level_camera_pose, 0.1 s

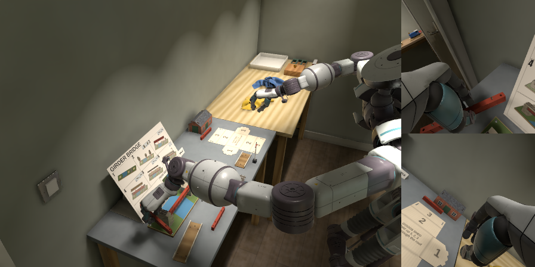R 324 914 1657, -25 94 23, -88 -32 35, 14, tips 21 41 153, 30 75 154, 5 75 154. L -211 961 870, -14 98 17, 72 -1 69, 8, tips 22 -43 152, 30 -71 154, 6 -71 155. Camera 1939, -1 55 84, 100 2 0
R581729664475594523412468535014t500500500i500500500m500500500 L447740468486598517572499569008t500500500i500500500m500500500

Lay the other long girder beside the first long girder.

L453735476492598518589499546000t501492498i500505498m500503499
